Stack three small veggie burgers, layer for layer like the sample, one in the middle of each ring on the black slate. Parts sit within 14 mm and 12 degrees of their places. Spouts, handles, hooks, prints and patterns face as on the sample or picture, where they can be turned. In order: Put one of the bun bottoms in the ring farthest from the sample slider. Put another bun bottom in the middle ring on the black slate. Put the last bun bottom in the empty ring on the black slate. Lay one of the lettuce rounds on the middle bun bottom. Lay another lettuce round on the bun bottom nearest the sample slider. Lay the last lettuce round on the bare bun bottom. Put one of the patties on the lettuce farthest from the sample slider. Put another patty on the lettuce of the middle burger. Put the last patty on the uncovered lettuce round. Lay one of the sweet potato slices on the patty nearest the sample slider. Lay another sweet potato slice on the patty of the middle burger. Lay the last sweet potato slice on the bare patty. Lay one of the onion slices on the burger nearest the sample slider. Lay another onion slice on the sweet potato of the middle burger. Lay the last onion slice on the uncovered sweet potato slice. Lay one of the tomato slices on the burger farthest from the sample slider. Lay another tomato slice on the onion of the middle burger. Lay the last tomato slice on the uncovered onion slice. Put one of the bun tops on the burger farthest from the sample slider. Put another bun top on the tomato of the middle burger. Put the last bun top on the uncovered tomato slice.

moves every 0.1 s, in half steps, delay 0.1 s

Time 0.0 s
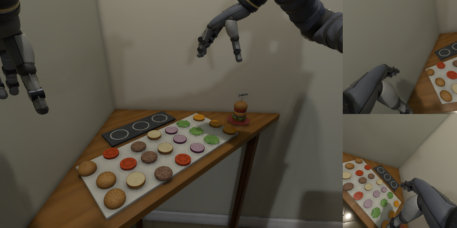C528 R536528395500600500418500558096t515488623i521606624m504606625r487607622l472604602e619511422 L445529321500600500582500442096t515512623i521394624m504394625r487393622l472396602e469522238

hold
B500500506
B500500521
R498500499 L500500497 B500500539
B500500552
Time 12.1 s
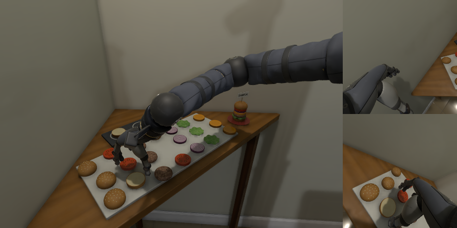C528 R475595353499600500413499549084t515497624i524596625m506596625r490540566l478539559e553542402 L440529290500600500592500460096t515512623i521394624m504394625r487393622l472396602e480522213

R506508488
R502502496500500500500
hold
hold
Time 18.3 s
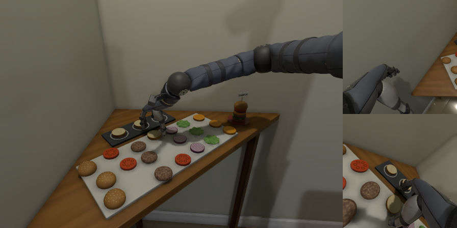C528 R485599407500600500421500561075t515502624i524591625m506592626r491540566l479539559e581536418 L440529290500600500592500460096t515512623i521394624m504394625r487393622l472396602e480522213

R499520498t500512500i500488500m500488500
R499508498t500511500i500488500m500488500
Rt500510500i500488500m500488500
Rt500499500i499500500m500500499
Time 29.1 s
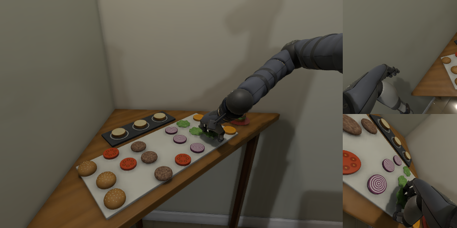C528 R539604401519597515435501576010t517528606i518565608m506543574r490540566l479539560e608534422 L440529290500600500592500460096t515512623i521394624m504394625r487393622l472396602e480522213

R464468513t500502499l501500497
R443476522i500499500m500500497r500500497
R426486528m500500497r500501497l500500498
R414494533i500501500r500501498l500501499
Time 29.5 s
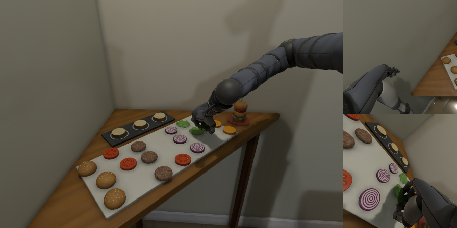C528 R530598405519597515435501576007t517530605i518562607m506543571r490540562l479539557e604533423 L440528290500600500592500460096t515512623i521394624m504394625r487393622l472396602e480522213

R408498535t500500501i500501500m500500499r500501500
R406498536i500501500m500500501r500500501
R406496536t500499500m500500502r500500502l500500501
R407498538t500499500i500501500m500500502
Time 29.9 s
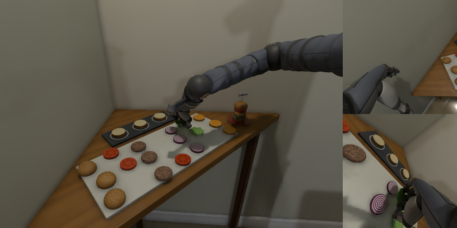C528 R512598412520597515436501576008t517530606i518563607m506543569r490541562l479540556e591535421 L440529290500600500592500460096t515512623i521394624m504394625r487393622l472396602e480522213

R407498538m500500502l500500501
R406498536r500499501l500500501
R408498535
R412500534m500500501r500500501
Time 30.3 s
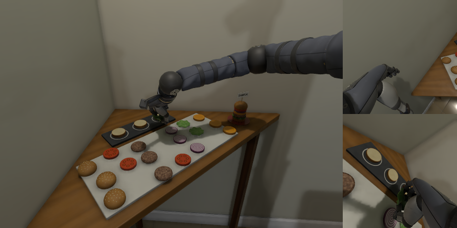C528 R489597421520597515436501576009t517530606i518564607m506543572r490541564l478540557e575537417 L440529290500600500592500460096t515512623i521394624m504394625r487393622l472396602e480522213

R421504532
R434510527502498503500l501500501
R452516520
R472520512r500500501
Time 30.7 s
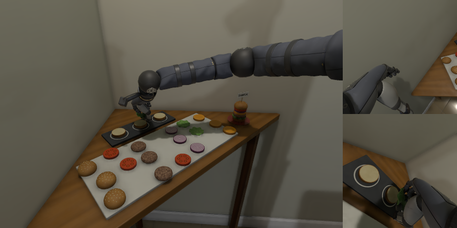C528 R473599427519597515435501576009t517530606i518565607m506543572r490541564l479540558e561537409 L440529290500600500592500460096t515512623i521394624m504394625r487393622l472396602e480522213

R488522507
R497518502
R498510501
R499504498
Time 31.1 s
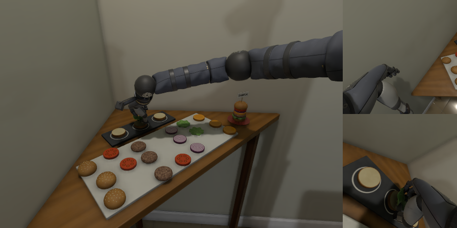C528 R470603429519597516435500576009t517529606i518565607m506543572r490541565l479540559e557539406 L440529290500600500592500460096t515512623i521394624m504394625r487393622l472396602e480522213

R500502500
hold
hold
hold
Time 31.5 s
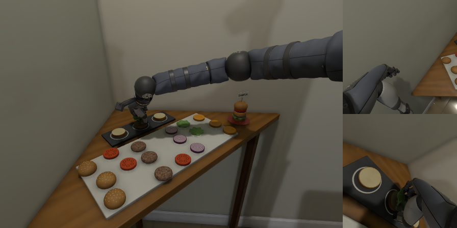C528 R470603429518597516435500576009t517529606i518565607m506543572r490541565l479540559e557539406 L440529290500600500592500460096t515512623i521394624m504394625r487393622l472396602e480522213

Rt499495503i499504503m500500501
Rt498488507i498512506l500499501
Rt497485507i497517507m500500502r500500501
Rt497486505i498514505
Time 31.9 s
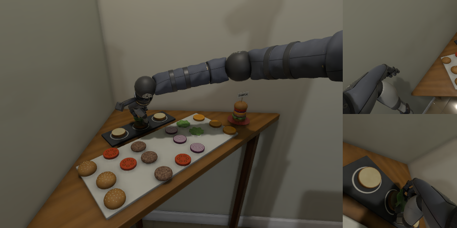C528 R470603429518597516435500576021t516522611i516572612m506543573r490541565l479539559e557539406 L440529290500600500592500460096t515512623i521394624m504394625r487393622l472396602e480522213

Rt498491503i499510503
Ri500506501
Ri500503500
Rt501500500i500499500
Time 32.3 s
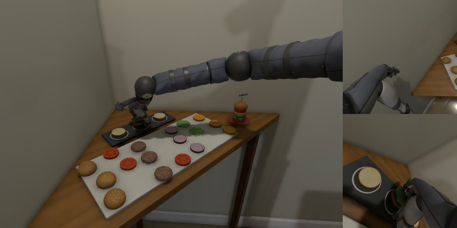C528 R470603429518597516435500576039t514510615i515585616m506543575r490541566l479539560e557539406 L440529290500600500592500460096t515512623i521394624m504394625r487393622l472396602e480522213

R502498499
R502496499
R500494500
R498492501
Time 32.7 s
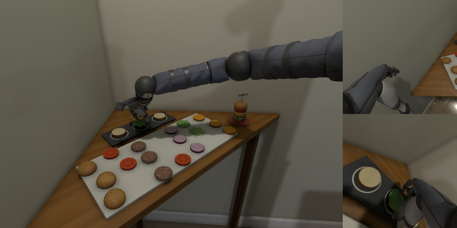C528 R470603429518597516435500576038t515510615i515584616m506543575r490541566l479539560e557539406 L440529290500600500592500460096t515512623i521394624m504394625r487393622l472396602e480522213

R500490500
R500488500
R502484499
R506482498
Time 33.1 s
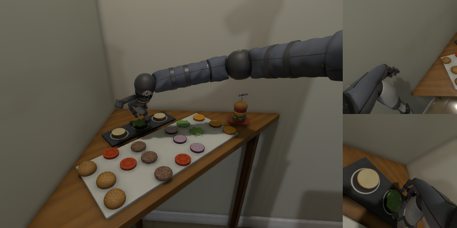C528 R470601429518597516435500576038t515510615i515584616m506543575r490541566l479539560e557538406 L440529290500600500592500460096t515512623i521394624m504394625r487393622l472396602e480522213

R522480495
R542478492
R566484486
R583492480
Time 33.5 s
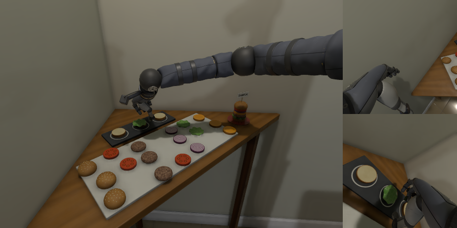C528 R476596427518597516435499576038t515510615i515584616m506543575r490541566l479539560e562536410 L440529290500600500592500460096t515512623i521394624m504394625r487393622l472396602e480522213

R592498478
R595502478
R597504477
R597504477499502498500
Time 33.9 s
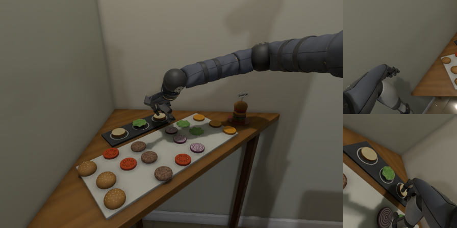C528 R496596423518597516435499576038t515510615i515584616m506543575r490541566l479539560e579535418 L440529290500600500592500460096t515512623i521394624m504394625r487393622l472396602e480522213

R597504477
R595502478
R586504480
R573506483
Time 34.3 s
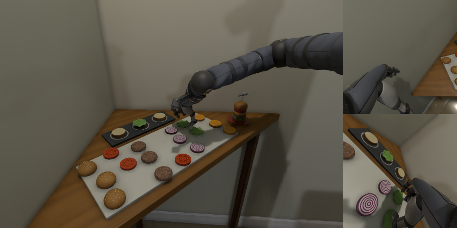C528 R517596418518597516435499576038t515510615i515584616m506543575r490541566l479539560e596533422 L440529290500600500592500460096t515512623i521394624m504394625r487393622l472396602e480522213

R551512487
R528512493
R513508497
hold
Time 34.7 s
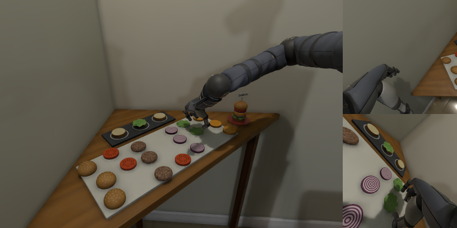C528 R527598415518597516435500576038t515510615i515584616m506543575r490541566l479539560e605531423 L440529290500600500592500460096t515512623i521394624m504394625r487393622l472396602e480522213

hold
hold
R500520500
R500538500499498498500
R498534501
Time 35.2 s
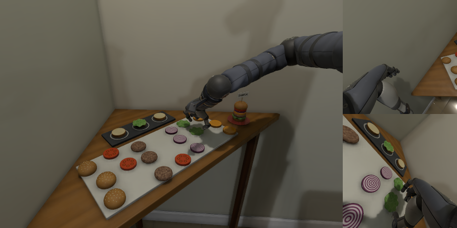C528 R527599415518597516435500576038t515510615i515584616m506543575r490541566l479539560e605532423 L440529290500600500592500460096t515512623i521394624m504394625r487393622l472396602e480522213

R498520501
R500508500
hold
hold
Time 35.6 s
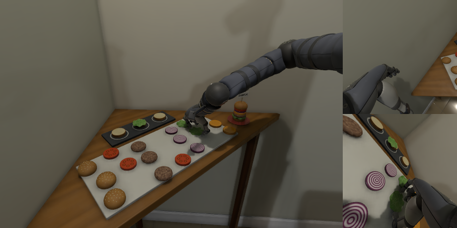C528 R527605416519597515435501576038t515510615i515584616m506543575r490541566l479539560e604534423 L440529290500600500592500460096t515512623i521394624m504394625r487393622l472396602e480522213

R503506500498498501500t501507492i501492492
R503512500t502511492i502488492
R504510502t502510493i502490494
R502506499t500498503i500501502m500500499
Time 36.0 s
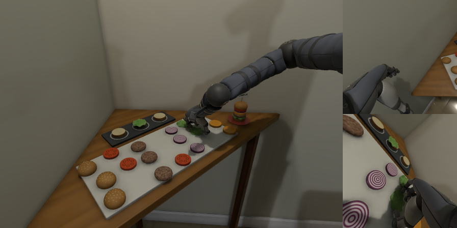C528 R527606416518597515434501575030t516515609i516578610m506543575r490541566l479539560e605534423 L440529290500600500592500460096t515512623i521394624m504394625r487393622l472396602e480522213

R502502499t499497504i499502503m500500497r500500497l500501498
Rl501500497
Rt500504495i501496496m500500497
Rm500500497r499500497l500500498
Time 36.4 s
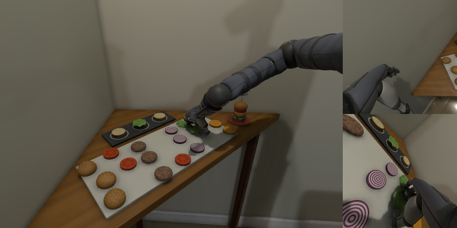C528 R527606416518597515434501575029t515516612i515578611m506543572r491541564l479539558e605534423 L440529290500600500592500460096t515512623i521394624m504394625r487393622l472396602e480522213

Rm500500497l500500498
Rt500503498i500497499m500500497r500500497
Rt500501500i500498501m500500505r500500505l500500504
Rt501508500i500496501
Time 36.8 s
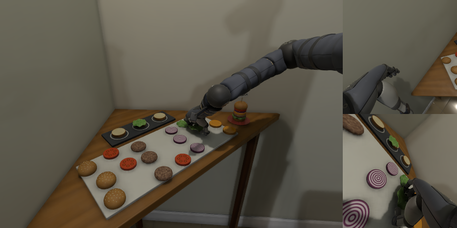C528 R528607415518597515434501575022t516520606i517572606m506543569r490540561l479539555e605534422 L440529290500600500592500460096t515512623i521394624m504394625r487393622l472396602e480522213

R498498501i500496501
Rt501503500i500495500
Rt500497500i500499500
Rt500499499i501498499m500500498r500500498l500500498
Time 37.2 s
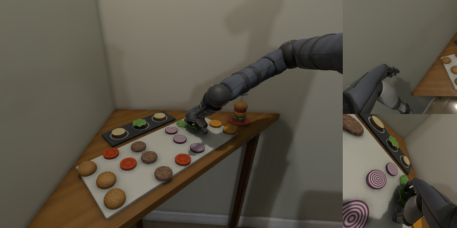C528 R527607416518597515434501575015t517526606i517568608m506543574r490540566l479539560e605534423 L440529290500600500592500460096t515512623i521394624m504394625r487393622l472396602e480522213

Ri500499499m500500497r500500497l501500497
R502502499t500503499i500497499m500500497
Rm500500497r500500497l501500497
R500498500t500502500m500500497r500500497
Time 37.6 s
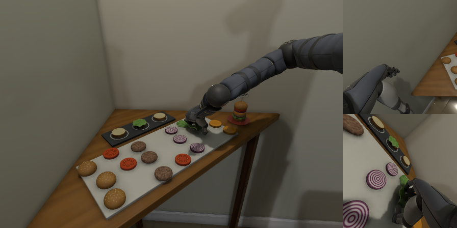C528 R527607416518597515434501575015t517525606i517567607m506543572r490540564l479539558e605534423 L440529290500600500592500460096t515512623i521394624m504394625r487393622l472396602e480522213

R500498500l500501498
R500502500t500502500i500498500r500501498
Rr500501499
R500498500
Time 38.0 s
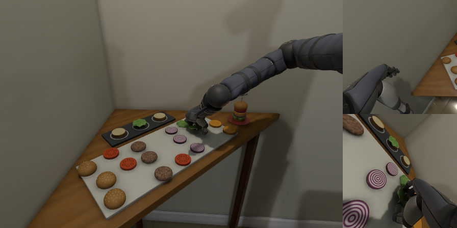C528 R528607416518597515434501575012t517527606i518565607m506543568r490541561l479540555e605534423 L440529290500600500592500460096t515512623i521394624m504394625r487393622l472396602e480522213

R500496500t500502500i500498500
hold
hold
Rt500502499i500498499
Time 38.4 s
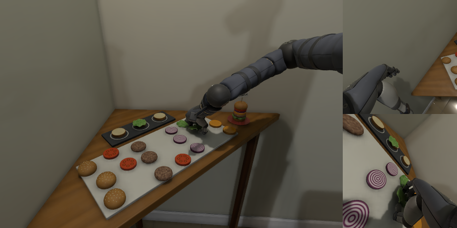C528 R527607416518597515434501575010t517528606i518563607m506543568r490541560l479540555e605534423 L440529290500600500592500460096t515512623i521394624m504394625r487393622l472396602e480522213

Ri500498500
R500498500t500501500i500499500m500500501r500500501l500500501
R500496500i500501500m500500502r500500502l500500502
R500490500m500500503
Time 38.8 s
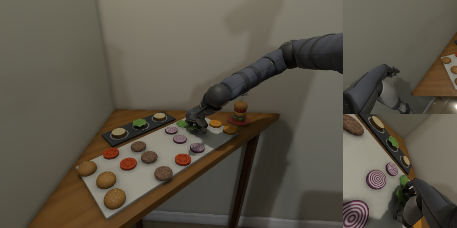C528 R527606416518597515434501575008t517529606i518563608m506543568r490541561l479540555e605534423 L440529290500600500592500460096t515512623i521394624m504394625r487393622l472396602e480522213

R502486499i500498500r500500502
R502484499m500500503l501499501
R500482500i500501500r500499502l501499501
R500486500
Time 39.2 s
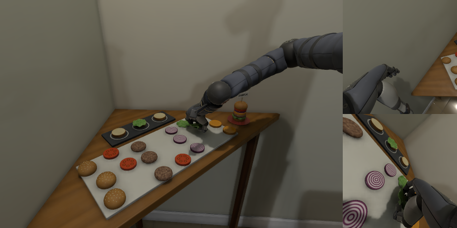C528 R528604415518597515434501575008t517530606i518562608m506543571r490541563l479540557e606533423 L440529290500600500592500460096t515512623i521394624m504394625r487393622l472396602e480522213

R500494500l500500501
Rm500500501
hold
hold
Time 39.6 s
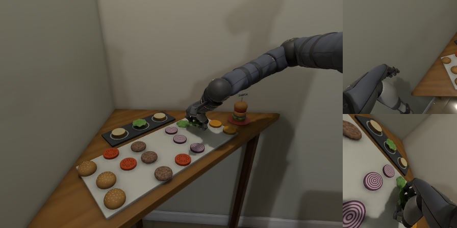C528 R528602416518597515434501575009t517530606i518564608m506543572r490540564l479539558e606532423 L440529290500600500592500460096t515512623i521394624m504394625r487393622l472396602e480522213

R495490504
R487482510
R470480524
R453486534
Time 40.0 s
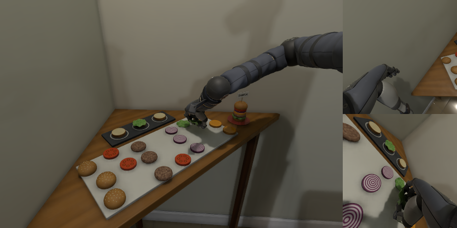C528 R526600417518597515434501575009t517530606i518565608m506543573r490540564l479539558e606532423 L440529290500600500592500460096t515512623i521394624m504394625r487393622l472396602e480522213

R435490549501498502500
R425496560
R419496565e439502494
R417496563
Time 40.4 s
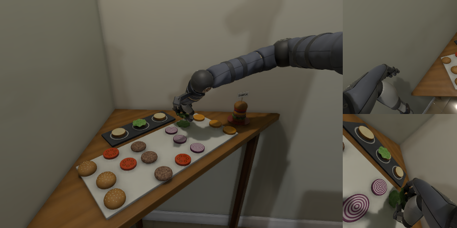C528 R513598427518597515434501575009t517530606i518565608m506543573r490540564l479539558e597533423 L440529290500600500592500460096t515512623i521394624m504394625r487393622l472396602e480522213

R422498559501498502500
R430502553
R444508545
R458514534
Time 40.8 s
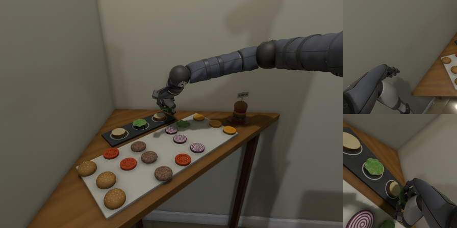C528 R498598438518597515433501574009t517530606i518565608m506543573r490540564l479539558e584534420 L440529290500600500592500460096t515512623i521394624m504394625r487393622l472396602e480522213

R473520521
R487522510
R495516504
R500510500
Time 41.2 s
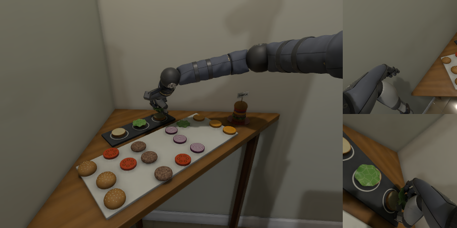C528 R490601445518597515433501574009t517530606i518565608m506543573r490540564l479539558e577536417 L440529290500600500592500460096t515512623i521394624m504394625r487393622l472396602e480522213

R502506499
hold
hold
hold
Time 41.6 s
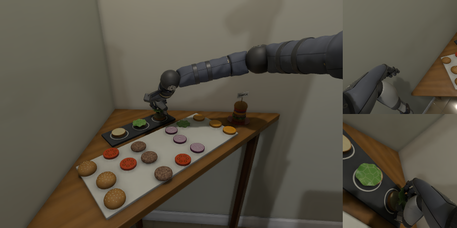C528 R489603445518597516433500574009t517530606i518565608m506543573r490540564l479539558e576536417 L440529290500600500592500460096t515512623i521394624m504394625r487393622l472396602e480522213

Rt500498501i500502501r500500501l500500501
Rt499491505i498508505m500500501
Rt498486507i498516507r500500501
Rt498486506i498516506m500501501l500500501
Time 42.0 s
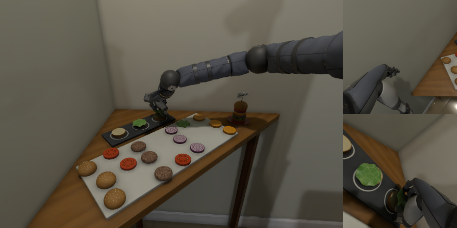C528 R489603445517597516433500574017t517524610i517570611m506543573r490540565l479539559e577536417 L440529290500600500592500460096t515512623i521394624m504394625r487393622l472396602e480522213

Rt498488504i499512504
Ri499507502m500500501
Ri500502500
hold
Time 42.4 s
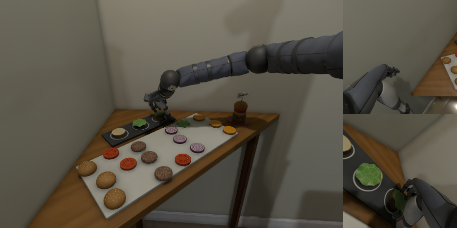C528 R489603445517597516433500574039t515510615i515585616m506544574r490540566l478539560e577536417 L440529290500600500592500460096t515512623i521394624m504394625r487393622l472396602e480522213

R500498500i500499500
R500496500i500499500
R500496500
R500494500
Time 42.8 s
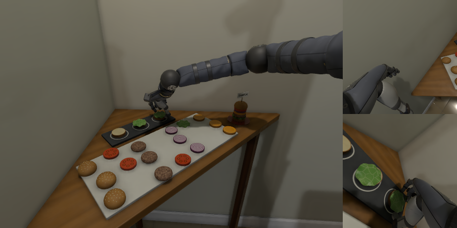C528 R489603445517597516433500574039t515510615i515584616m506543575r490540566l478539560e577536417 L440529290500600500592500460096t515512623i521394624m504394625r487393622l472396602e480522213

R500492500
R500488500
R502486499
R502482499
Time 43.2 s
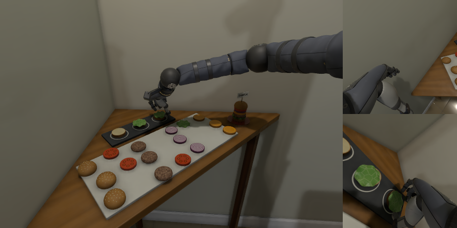C528 R489601445517597516433500574039t515509615i515584616m506543575r490540566l478539560e577536417 L440529290500600500592500460096t515512623i521394624m504394625r487393622l472396602e480522213

R514480492
R532478480
R554482468500502500500
R573490457
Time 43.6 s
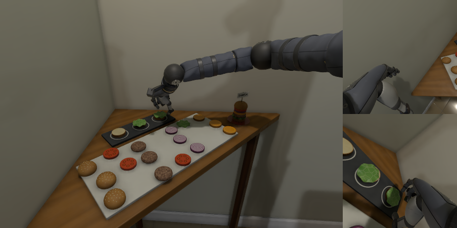C528 R494597442517597516433500574039t515509615i515584616m506543575r490540566l478539560e581534419 L440529290500600500592500460096t515512623i521394624m504394625r487393622l472396602e480522213

R582500453500502500500
R578506453499504498500
R560510463
R539514475
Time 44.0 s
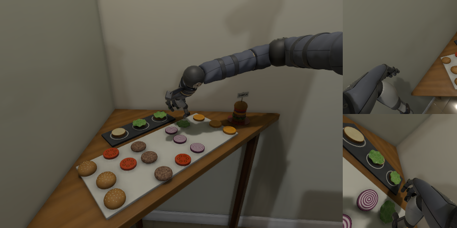C528 R511596432517597516435500576039t514509615i515584616m506543574r490540566l478539560e595532422 L440528290500600500592500460096t515512623i521394624m504394625r487393622l472396602e480522213

R520512487
R508506497
R502502499
hold
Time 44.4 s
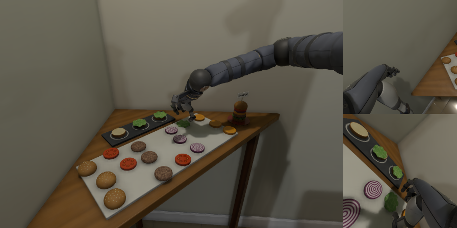C528 R515598430518597515435500576039t514509615i515584616m506543574r490540566l478539560e599532423 L440529290500600500592500460096t515512623i521394624m504394625r487393622l472396602e480522213

hold
R500518500
R498536501500498500500
R500534500502496499500
R501520502502496499500
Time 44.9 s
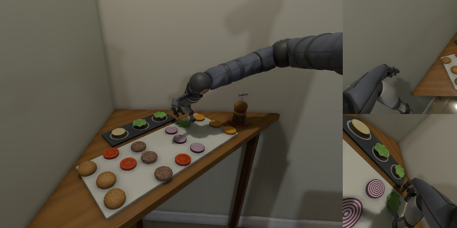C528 R515602430518597515434501575039t514509615i515584616m506543574r490540566l478539560e598533423 L440529290500600500592500460096t515512623i521394624m504394625r487393622l472396602e480522213

R500510500
hold
hold
hold
